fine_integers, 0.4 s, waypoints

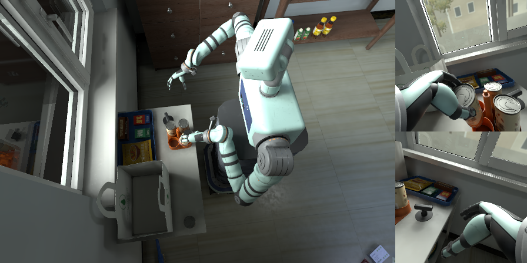R 361 -329 110, 8 49 -87, 99 -15 0, 75, tips 12 -4 105, 18 83 106, 3 83 106. L 337 -12 173, 36 -46 -81, -92 -32 -23, 46, tips 12 -9 105, 18 -67 105, 3 -68 105. Base. Camera 341 417 1277, -5 -37 -93, -99 13 0
36070,-32886,11006,-20803,-17967,-5583,7467,1237,-447,10492,1791,8291,10560,290,8268,10561,33653,-1180,17291,22588,-17349,8994,4552,1248,-930,10469,1789,-6691,10534,277,-6792,10550,0,0,0

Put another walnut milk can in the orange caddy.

36074,-32856,11027,-20803,-17970,-5584,7540,1251,-504,10479,1789,8305,10558,294,8334,10557,32803,-2986,15855,22026,-17863,9038,3053,1492,-4128,9665,1705,-4610,10064,330,-5489,10258,-4,7,2
